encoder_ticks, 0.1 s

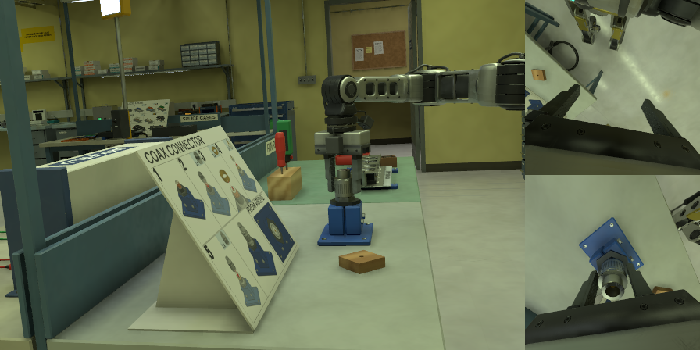R joints 94 98 -92 114 90 -93 -15, 311 -461 112, 0 0 -100, -52 86 0, 49. L joints 152 41 -98 114 -34 101 -104, 246 133 379, 0 0 -100, 0 100 0, 110. Torso joints 415. Camera 955 638 347, -38 -91 -15, -92 39 -7
3122,3162,1005,3343,3077,994,1875,49,3776,2512,931,3348,1661,3192,860,110,415

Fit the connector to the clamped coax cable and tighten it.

3102,3163,1023,3343,3079,998,1550,49,3776,2512,931,3347,1661,3192,860,110,415
